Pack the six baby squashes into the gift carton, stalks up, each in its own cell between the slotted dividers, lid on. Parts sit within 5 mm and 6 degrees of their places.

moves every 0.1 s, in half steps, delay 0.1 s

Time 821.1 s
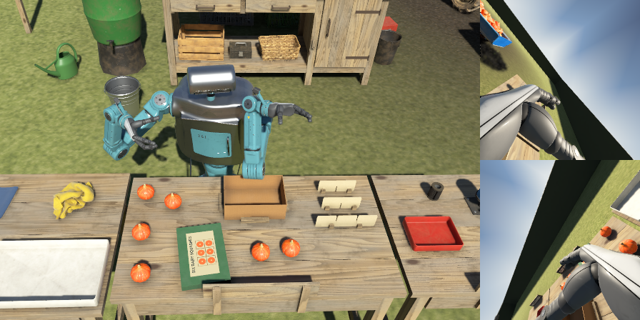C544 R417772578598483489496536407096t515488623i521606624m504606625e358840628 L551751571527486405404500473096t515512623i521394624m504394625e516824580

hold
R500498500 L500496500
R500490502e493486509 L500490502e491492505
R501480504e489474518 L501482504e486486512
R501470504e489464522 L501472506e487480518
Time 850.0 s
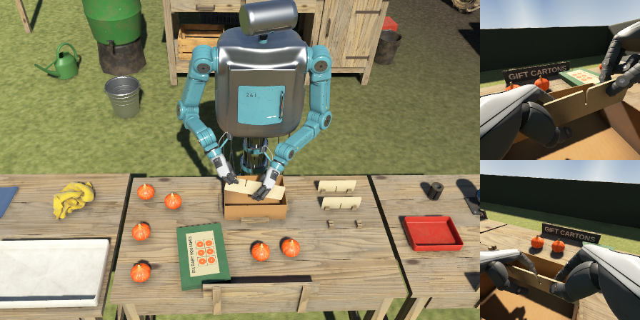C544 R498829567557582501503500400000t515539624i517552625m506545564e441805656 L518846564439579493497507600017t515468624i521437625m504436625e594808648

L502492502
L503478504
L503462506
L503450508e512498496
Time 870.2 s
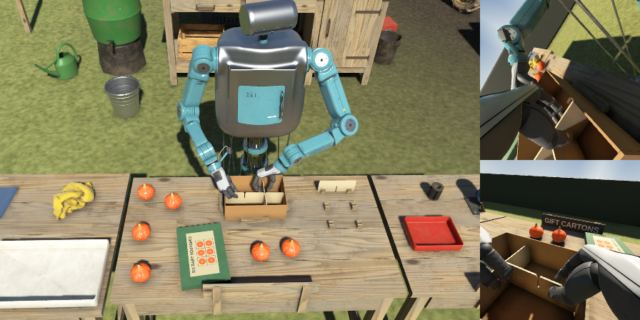C544 R497846564557582502503500400005t515533624i516561626m507544575e441805655 L528848573496598480600503494022t513472625i521435626m504436625e614793616

R492444499500502500500 L500452500500490500500
R480436501500506500500 L502438502500482500500
R462442504500514500500e495496519 L508432501502472500500
R440458507500522500500e495494535 L520440499502466500500
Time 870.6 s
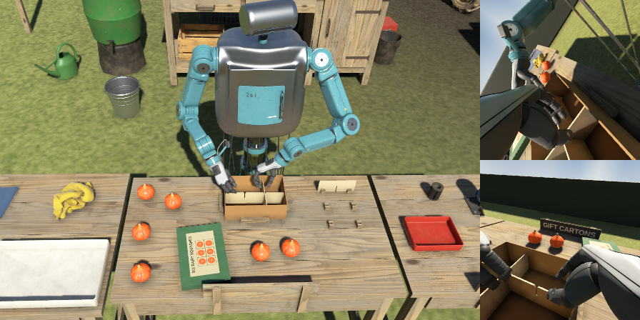C544 R495836564557582501501500400010t515529624i515564626m507544575e440805656 L528839573497598480600503501021t515472625i521435625m504436625e616792616

R421478510500530498500 L538456494502462500500
R411492511498536498500 L557474489502460500500
R407498512498540498500 L570486483500460500500
R405498512500540498500 L576494479500460500500
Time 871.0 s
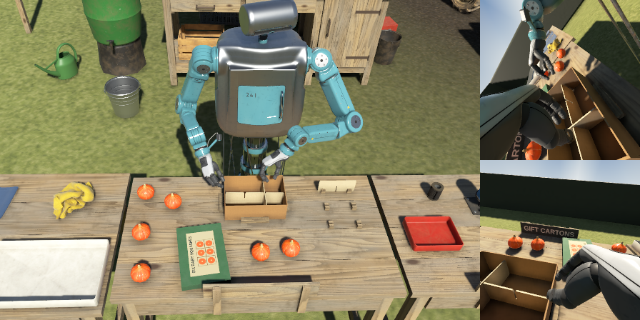C544 R480830565557581489481499402010t515529624i515564626m507544575e439803665 L536829572503598481596503527021t515472625i521435625m504436625e620791620

R405498512500540498500 L575496473502460500500
R404500510500540500500 L574494471502462500500
R404500510498540500500 L574494471500462500500
R405502512498540498500e510492527 L577496474500460500500
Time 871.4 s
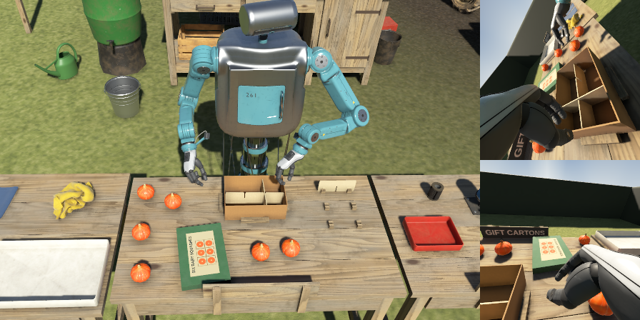C544 R460830567553580472454499411010t515529624i515564626m507544575e441800675 L552828567508598484585502553021t515472625i521435625m504436625e628789627

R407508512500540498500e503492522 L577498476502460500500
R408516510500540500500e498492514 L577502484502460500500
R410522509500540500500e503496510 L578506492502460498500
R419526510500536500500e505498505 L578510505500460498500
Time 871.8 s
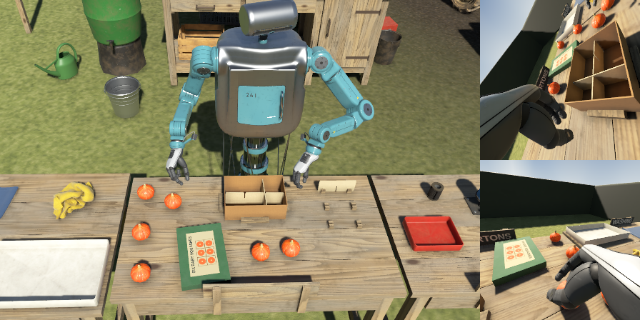C544 R440831568544580458431500428010t515529624i515564626m507544575e442799679 L568827563511599487566502575021t515472625i521435625m504436625e634786633

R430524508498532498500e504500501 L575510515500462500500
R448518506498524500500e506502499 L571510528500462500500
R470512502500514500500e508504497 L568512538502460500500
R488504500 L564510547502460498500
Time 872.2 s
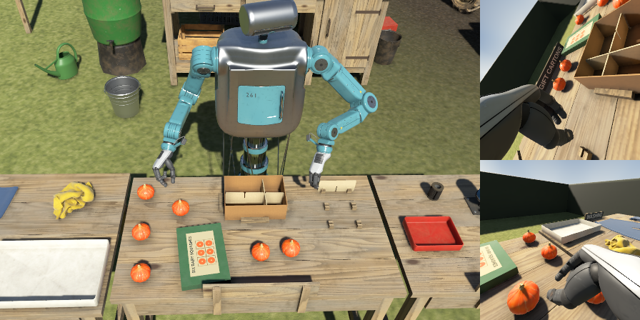C544 R425836570534579449416500445010t515529624i515564626m507544575e443798680 L584829566514599491543502590021t515472625i521435625m504436625e640783643

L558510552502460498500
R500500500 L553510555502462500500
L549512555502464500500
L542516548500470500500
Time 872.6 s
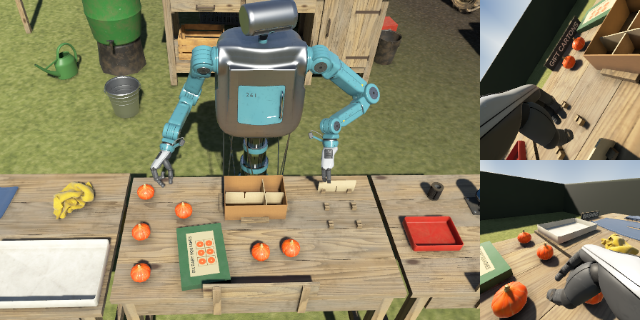C544 R423837570533579448415500447010t515529624i515564626m507544575e443799680 L596831577516599497515500599021t515472625i521435625m504436625e643778654

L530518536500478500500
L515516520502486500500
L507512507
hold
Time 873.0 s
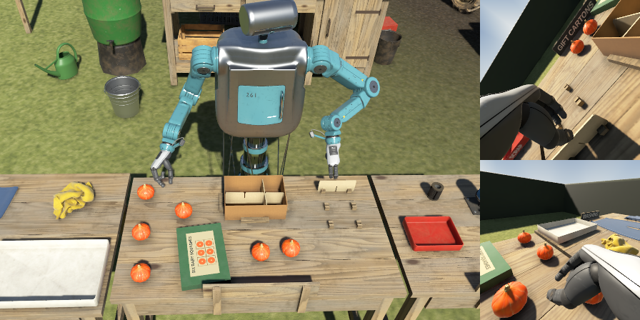C544 R423837570533579448415500447010t515529624i515564626m507544575e443799680 L602834585516599500498500600021t515472625i521435625m504436625e644776662

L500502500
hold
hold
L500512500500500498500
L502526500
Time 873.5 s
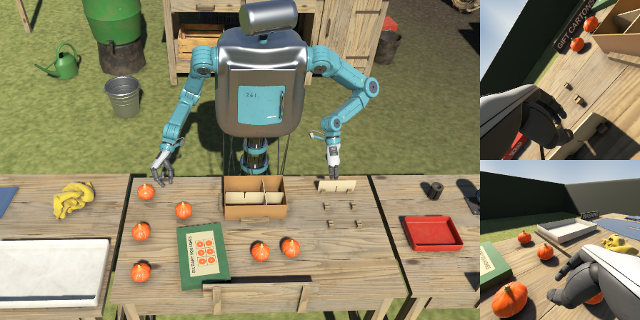C544 R423837570533579448415500447010t515529624i515564626m507544575e443799680 L603835585516599501498500600021t515472625i521435625m504436625e644776662

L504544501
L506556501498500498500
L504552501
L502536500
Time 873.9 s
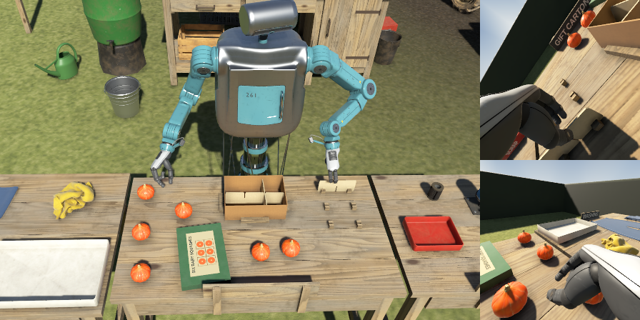C544 R423837570533579448415500447010t515529624i515564626m507544575e443799680 L604843585518598500498500600021t515472625i521435625m504436625e641780664

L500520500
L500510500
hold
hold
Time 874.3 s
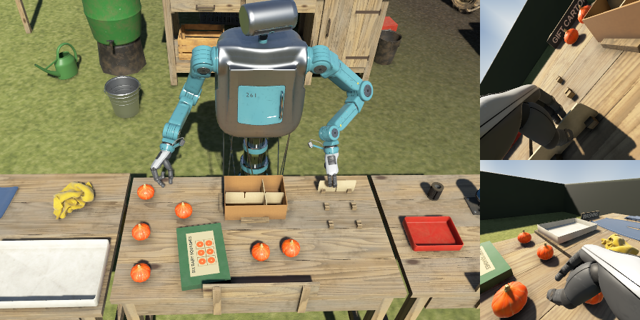C544 R423837570533579448415500447010t515529624i515564626m507544575e443799680 L604849585518598500498501600021t515472625i521435625m504436625e639782665

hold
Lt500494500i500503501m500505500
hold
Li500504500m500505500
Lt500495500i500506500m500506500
